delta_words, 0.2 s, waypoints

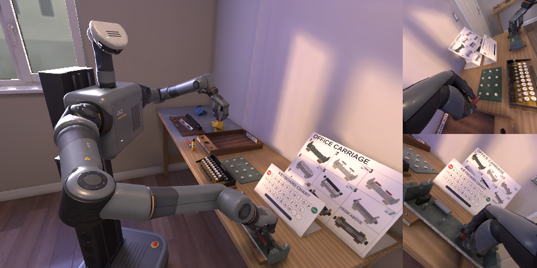R 222 571 494, 14 99 5, 89 -15 43, 6, tips 17 33 124, 24 57 125, 6 55 124, -13 41 60. L 122 390 1098, 0 100 0, -87 0 49, 7, tips 17 -34 124, 25 -60 124, 6 -56 125, -13 -41 60. Base. Camera 630, 2 41 91, 100 -5 0

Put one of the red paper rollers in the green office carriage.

R down 5 away 1 close 6t501508498i500497499m500496498r500500500 L right 0 close 7t500496499i500501500m500504498r500500500 B500500500
